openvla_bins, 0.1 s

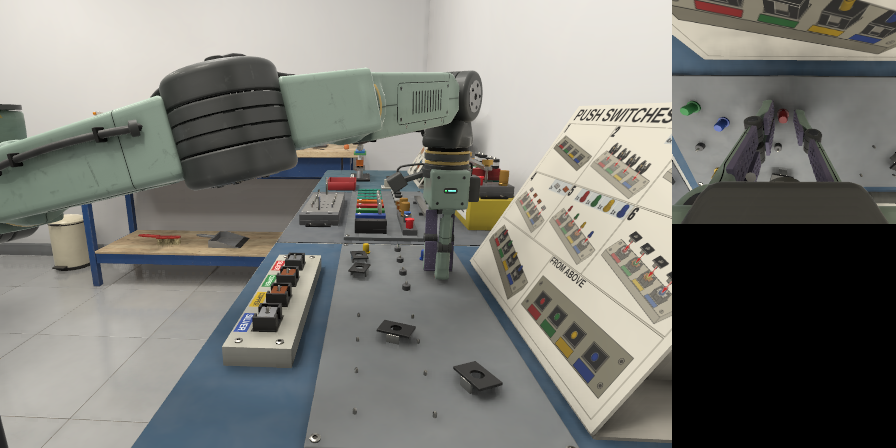R 160 61 661, 0 97 25, -7 25 -97, 25. Base. Camera 246, 0 -97 -25

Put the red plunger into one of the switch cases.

128 128 128 128 128 128 15 128 128 128
